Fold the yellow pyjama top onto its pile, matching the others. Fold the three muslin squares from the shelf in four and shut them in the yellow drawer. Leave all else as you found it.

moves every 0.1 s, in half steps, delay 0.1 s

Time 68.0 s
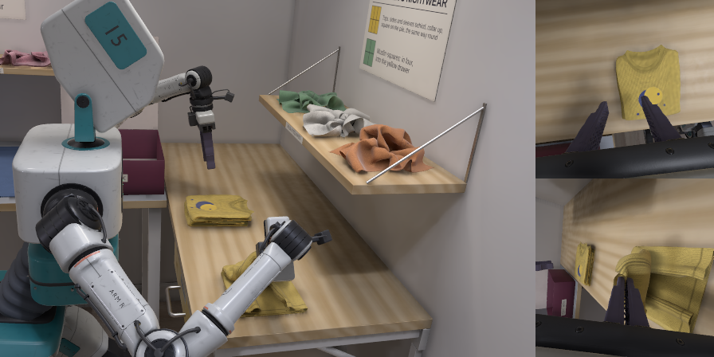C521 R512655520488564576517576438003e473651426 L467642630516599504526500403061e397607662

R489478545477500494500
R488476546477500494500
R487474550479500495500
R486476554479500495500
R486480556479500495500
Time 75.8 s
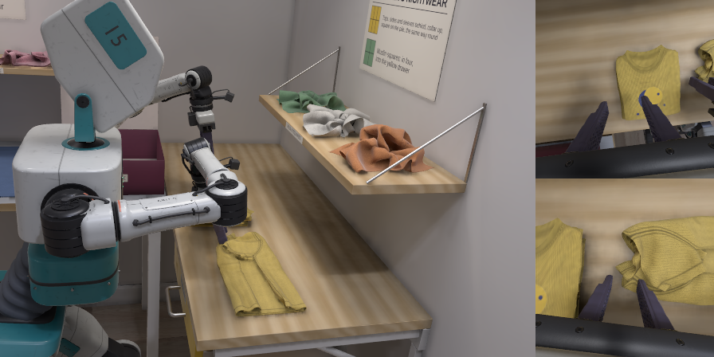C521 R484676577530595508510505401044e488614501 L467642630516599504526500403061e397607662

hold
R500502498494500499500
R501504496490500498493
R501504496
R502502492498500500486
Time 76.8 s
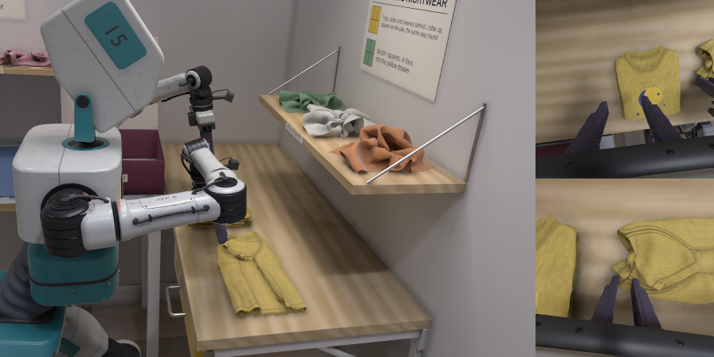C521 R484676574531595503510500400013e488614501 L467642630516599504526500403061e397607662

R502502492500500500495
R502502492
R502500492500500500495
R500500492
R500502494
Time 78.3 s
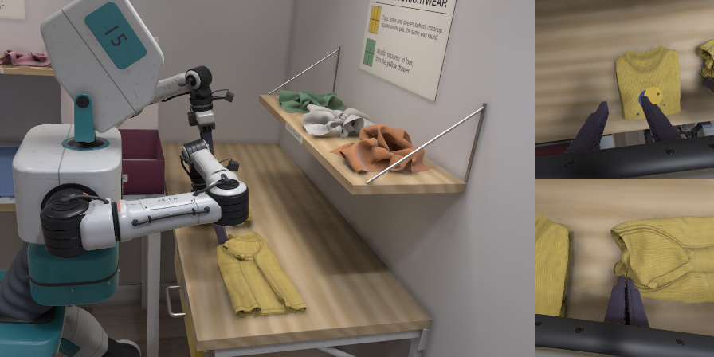C521 R484676572532595503510500400003e489613499 L467642630516599504526500403061e397607662

R493492502
R491494504500496500500
R489496503500492500500
R487498501500490498500
R485498500500488498500
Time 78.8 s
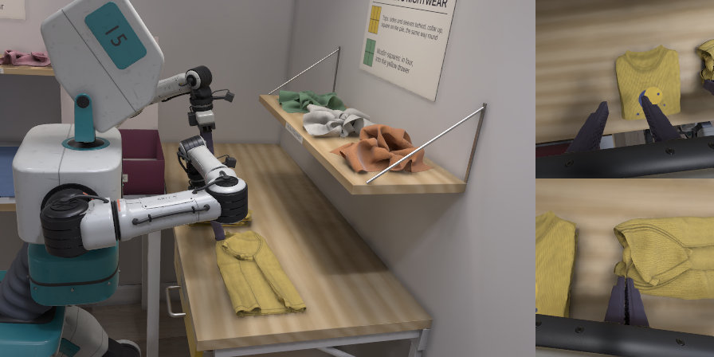C521 R482674573532595505514500401003e488612499 L467642630516599504526500403061e397607662

R482498499500488498500
R479500501500490500500
R479500501498490500500
R478500498498490500500
R486500498500494498500
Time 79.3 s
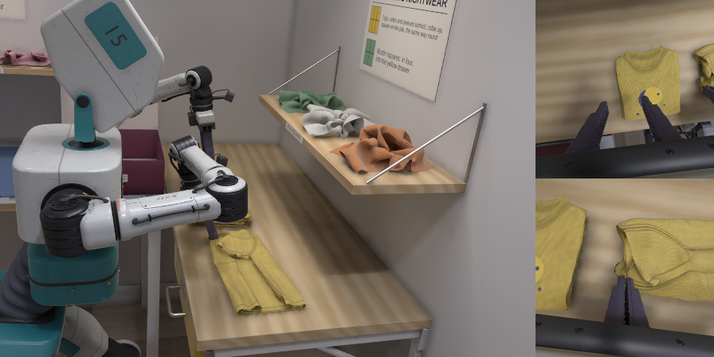C521 R477674572532594508524500403003e488612500 L467642630516599504526500403061e397607662

hold
hold
hold
L523506481499498504497
L547512461499496506495
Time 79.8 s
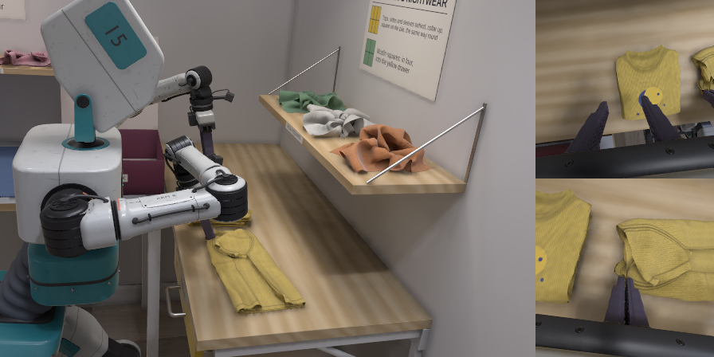C521 R476674572533594508525500403003e488612500 L467642630516599504526499404061e399606661

L556516452500494508500
L553514454499494506500
L549516455497494505497
L545518454497494505495
L542520451499494506500
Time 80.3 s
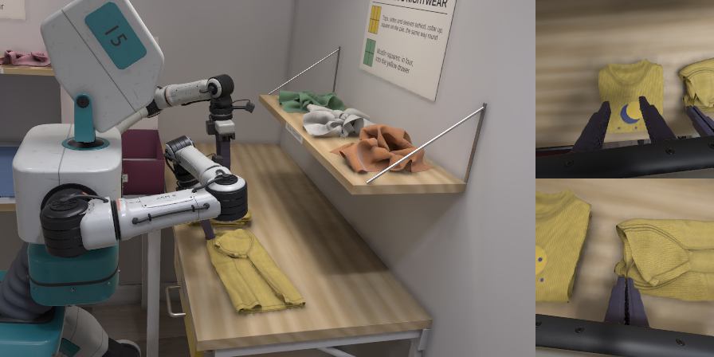C521 R476674572533594508525500403003e488612500 L482646617508600503532500405051e419603654

L538520450499496506500e551492470
L534522449497496503500e547492469
L533522444498494501497
L531526442500494502500
L532528440499494504500
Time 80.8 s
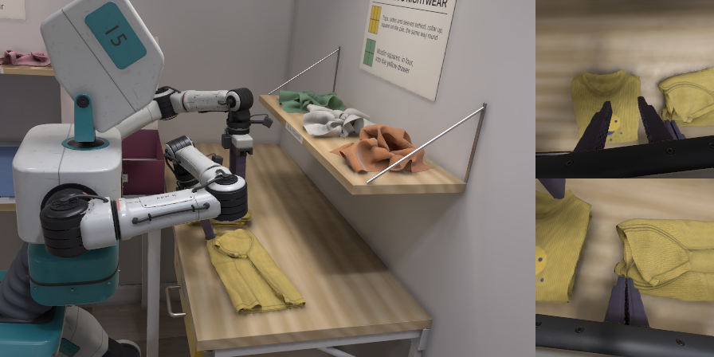C521 R476674572533594508525500403003e488612500 L492652603503600502537500407048e433602645

L529530443497494503500
L524530448498494501497
L519530457500494502500
L515530467500496502500
L510530478500496500500
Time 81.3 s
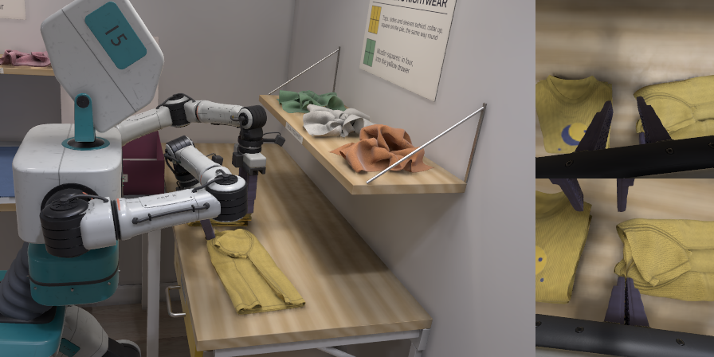C521 R476674572533594508525500403003e488612500 L499660589500600501542501409045e443605637

L506530485498496500500
L502530490498496500500
L500530494500496500500
L499518496
hold
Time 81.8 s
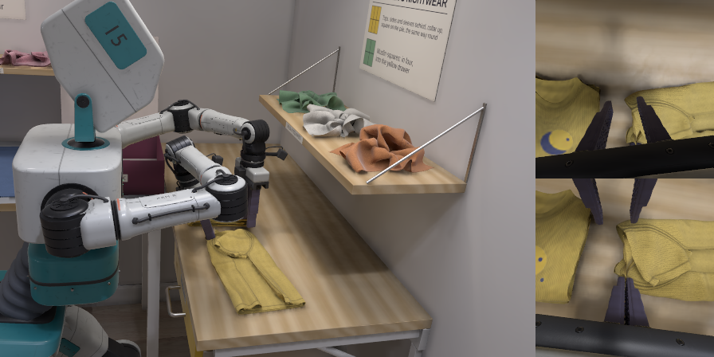C521 R476674572533594509525500403003e488612500 L500668586500600500545501411045e444608636

hold
L500512498496498499500
L500524494494498499500
L500528494492500498500
L499522496492500498500
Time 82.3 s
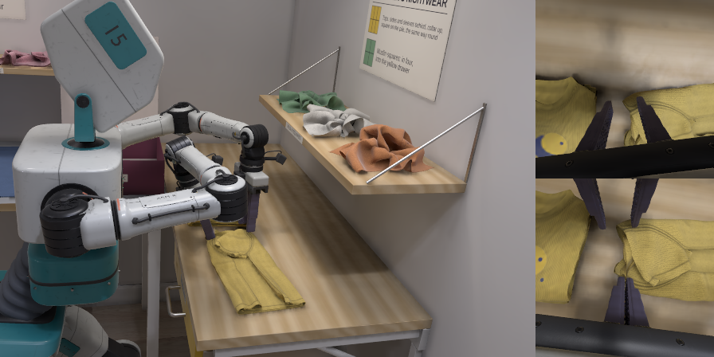C521 R476674572533594509525500403003e488612500 L500672585500600498546498411045e444611637

L499518498
L500514500
L500510500
L500508500
L500508500
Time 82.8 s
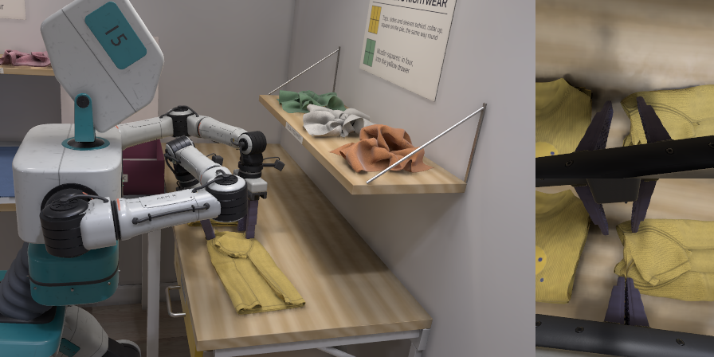C521 R476674572533594508525500403003e488612500 L499676585501600495546495411045e443613638

L500506500
hold
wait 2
L500502498500500500493
L503502495500500500486
L504500493
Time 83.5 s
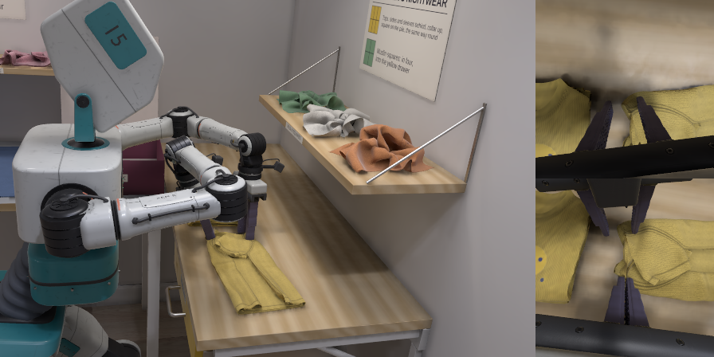C521 R476674572533594508525500403003e488612500 L499677584501600495546495411045e443614638

L504500493500500500479
L504502493
L504502493500500500489
L504502493
L503502495500500500492
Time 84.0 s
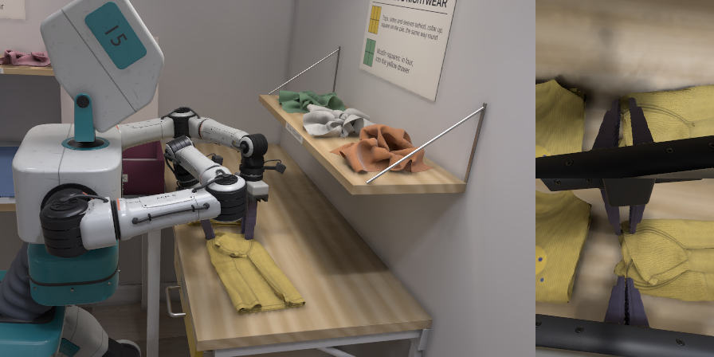C521 R476674572533594509525500403003e488612500 L501677582501600494546494411017e445614636

L504502493
L504502493500500500495
L504502493
L503502495
hold
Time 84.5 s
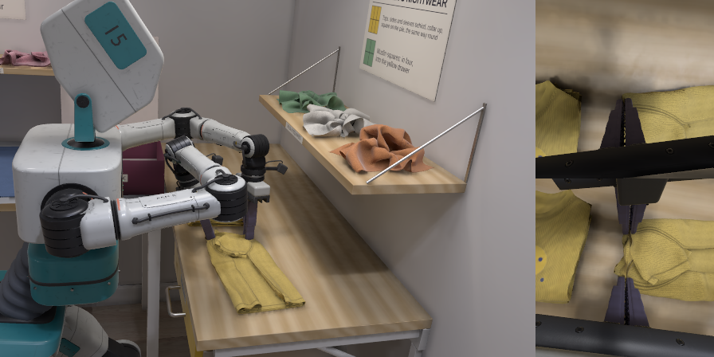C521 R476674572533594509525500403003e488612500 L502677580501600494546494411003e446614635

L500502498
hold
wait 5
R498492500 L502492499504506499500
R496484499 L504480499509512496500
R496480499500498500500 L504472499509514496500e505474489
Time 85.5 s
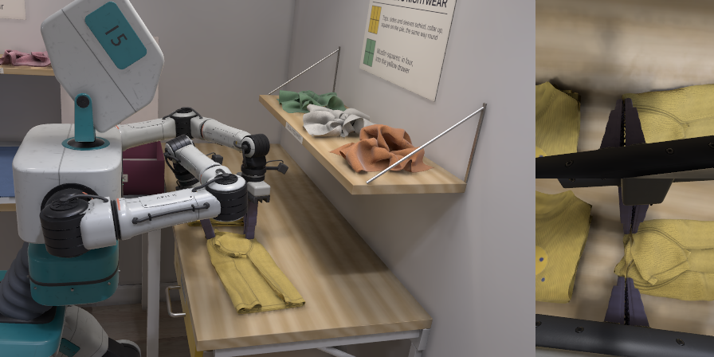C521 R475673572533594509525500403003e488611500 L502675580502600497543496410003e446613634

R496478499 L504472499507514496500
R496478499 L504472501505510497500
R494476499 L504472499503508497500
R494474499 L506472500501508496500
R496474499e497476497 L508472500501508494500
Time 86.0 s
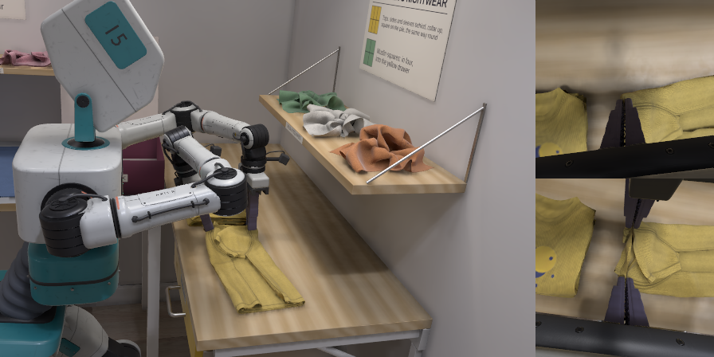C521 R474666572533594509526500403003e488607500 L503667580506600501533500405003e447607632

R496472499e495468495 L508470500503506495500
R497470497e495470495 L506470500503506497500
R495468497e495474497 L509472498501508496500
R495470497e497482497 L509474498501508496500
R498482500 L506484500501504496500
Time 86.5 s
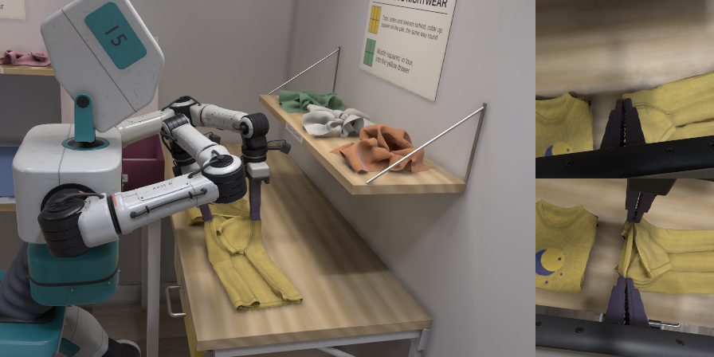C521 R473658571533594509526500403003e486601499 L505660580509600503527500404003e447604631

hold
R498500500 L501500502
R498500500
hold
hold
R496488507e493482502 L500488508
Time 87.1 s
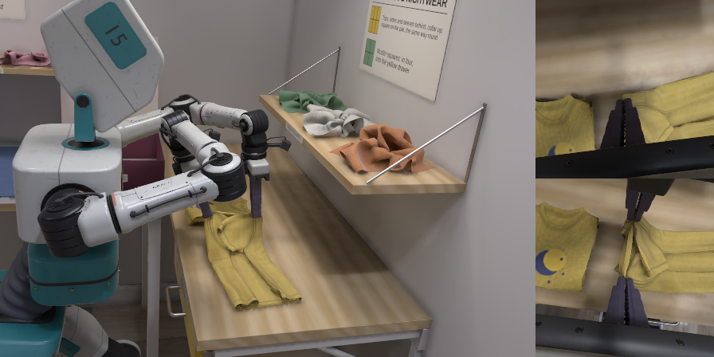C521 R473657571533594509526500403003e486600499 L506658580510599503526500403003e447603631

R495474513500500502500e484460504 L498474514
R494470515 L496468517
R494472515 L496472515500500498500
R496474517500500502500 L497474518
R494476517 L497476518
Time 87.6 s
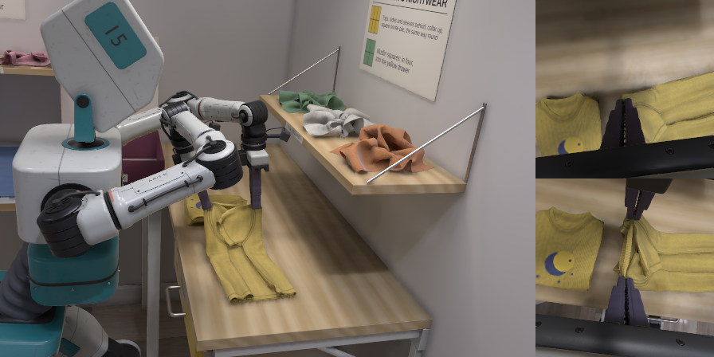C521 R472651574532594508526500403003e483594501 L505653583511599503526500403003e445600633

R494480515e487484511 L497478518500502498500
R494482515501500502500e485478509 L497480518
R494482517e485478509 L497480518500500498500
R495484519e484480513 L497482518
R495486519e484486514 L497484518500500498500
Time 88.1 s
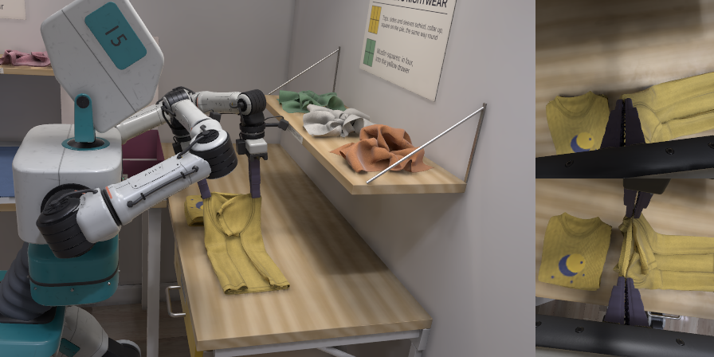C521 R470645579530595508526500403003e478588505 L504646588512599503526500403003e441598636

R496486515500500502500 L498486516
R496492509 L498492510500500498500
hold
hold
hold
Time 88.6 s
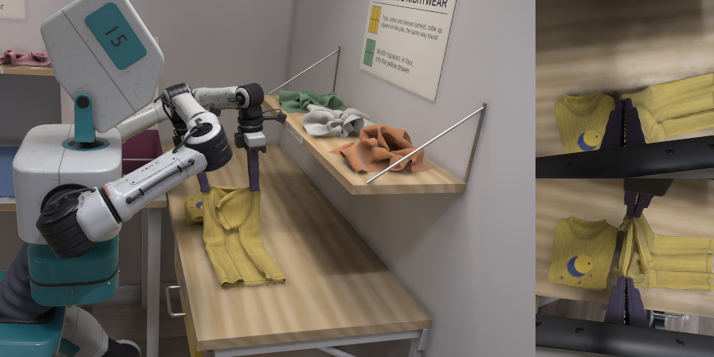C521 R470643582530595508525500403003e477587507 L503644591513599503526500403003e440597637

R500500500
hold
R500498498 L502500499
R504494485500498500500 L506494485
R507490471502498499500 L509490471502500499500
R509488463 L513488464
R511488464502500500500 L513490464
